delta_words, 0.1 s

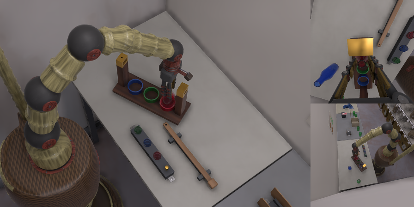R 82 1594 966, 0 100 0, -50 0 -87, 39. Base. Camera 1756, 1 87 49, 100 -1 0

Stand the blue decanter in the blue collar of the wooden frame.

R up 14 B500500500
